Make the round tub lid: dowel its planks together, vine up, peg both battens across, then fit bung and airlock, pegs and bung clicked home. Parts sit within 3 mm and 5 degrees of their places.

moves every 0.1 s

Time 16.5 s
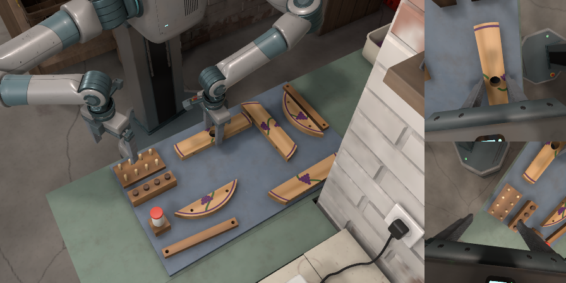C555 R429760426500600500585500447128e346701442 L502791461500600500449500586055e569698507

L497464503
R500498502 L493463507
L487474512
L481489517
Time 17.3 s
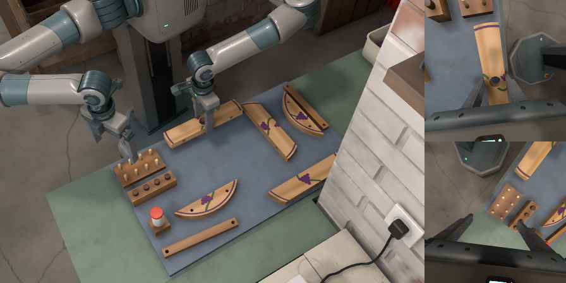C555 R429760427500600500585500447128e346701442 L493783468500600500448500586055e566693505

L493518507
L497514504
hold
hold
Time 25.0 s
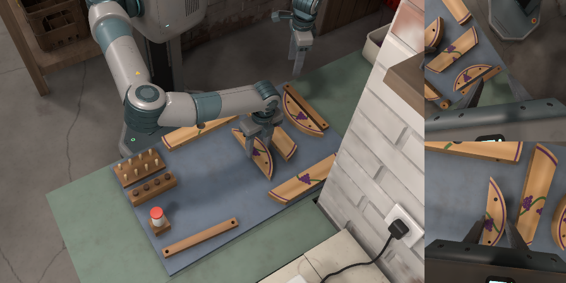C555 R537789445500600500586500551055e459701419 L571760512500600500492500600068e616681583

hold
R499502501
R499505501
R499506501
R500503500500499500513
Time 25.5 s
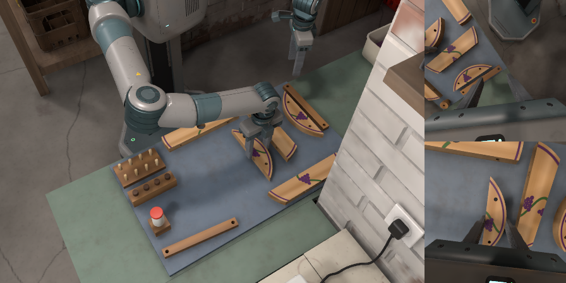C555 R537791445500600500586500551055e459702419 L571760512500600500492500600068e616681583

R500501500
hold
hold
L498500498500500501500
L491504486500497504500
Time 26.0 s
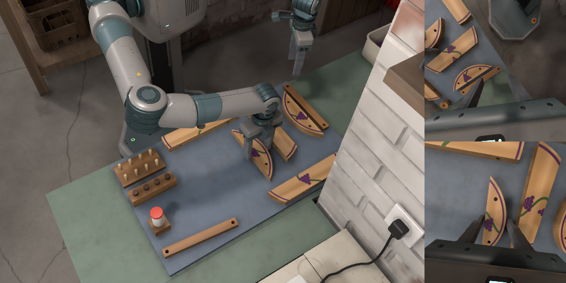C555 R538791445500600500585500552068e459703420 L571760512500600500492500600068e616682583

L481509470499494509496
L469515451498490514500e496517461
R499497500 L461519436497487518492e493523452
R498485500 L456521427495485520500
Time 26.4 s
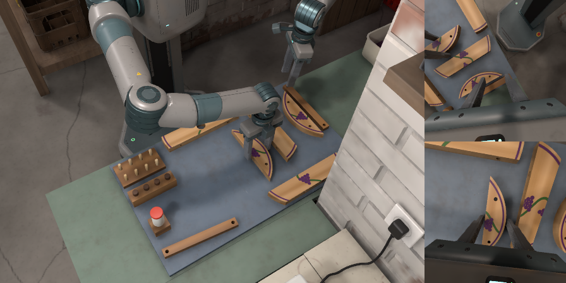C555 R538791445500600500585500552068e459703420 L563764498487599498483499599056e614686572

R497471500499501499500 L454522424494484521492
R492460500498504498500e492475498 L453522425493483521500
R483459499496508498500e484471496 L455521428492484520493
R466469496492517496500 L459519433492485518500
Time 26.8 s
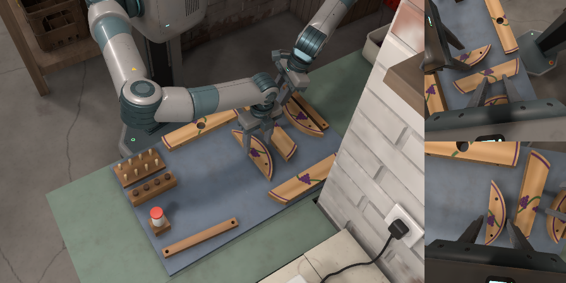C555 R536781444501600498587500549068e456695419 L548772474465593488466499594041e611698556

R448482493487525495492 L463518439492486516494
R434493491483532495500 L468517447492488514500
R426499490481536496488 L472516455493490512496
R424501489479537497500 L479517466494492509500e490526485
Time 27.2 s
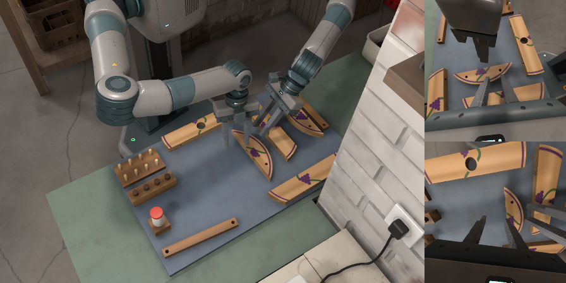C555 R517777442503598480598500519054e443689416 L537778455453585476453499588031e606709547

R422502489479538499493 L486519476495494506500
R422502489478539502500 L491518486
R422502489479539504494e497504499 L495516494498498502500
R425502490480537507500e505504501 L497515498
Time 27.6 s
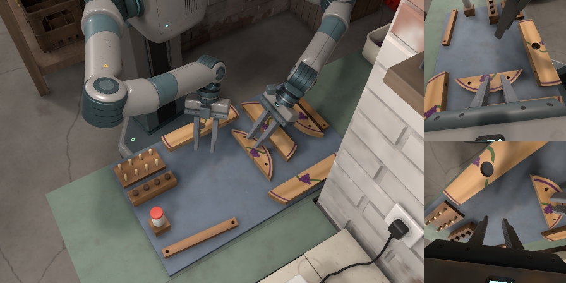C555 R491778438490590459597500475041e437690414 L533784449450581470449500586031e604715544

R429501490481535509494e508495501 L496516501501500500500
R436501491484532510500e509495502 L495518502
R443501491486529510496e506499501 L494523503503501499500
R452502492489524509500 L494524503
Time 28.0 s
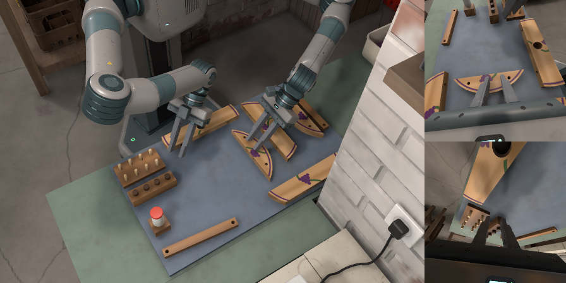C555 R470778435465580451581500442031e438688415 L533785448449581469449500586031e604717544

R460502493491520508495
R468501494494516507500e499503500
R476501496495512505500e500498500
R485500497497507503500e501497501
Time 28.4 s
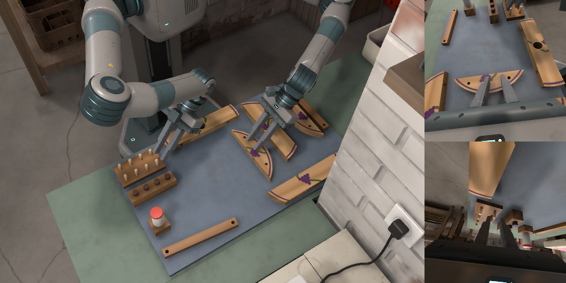C555 R458779433449572453568500427026e438690415 L533785448449581470449500586031e603717544

Re502497501
hold
hold
hold
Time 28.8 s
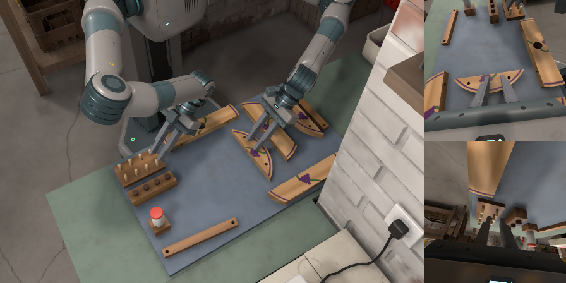C555 R456779433447571453566499425026e438689415 L533785448449581470449500586031e603717544

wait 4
R500501497
hold
R500501497
hold
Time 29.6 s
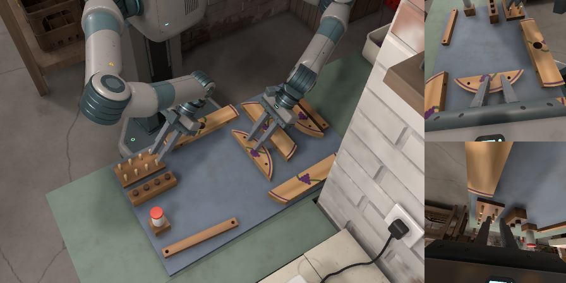C555 R456779433447571453566499425026e438689415 L533785448449581470449500586031e603717544

hold
R500504498
R499507497
R499512497
R499515498
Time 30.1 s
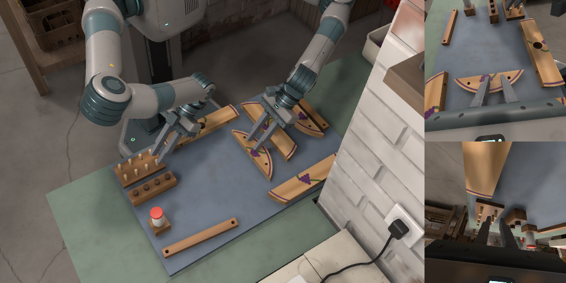C555 R456781432447571453566499425026e438690414 L533785448449581470449500586031e603717544

R500515499
R500512499
hold
R499504499501501500474
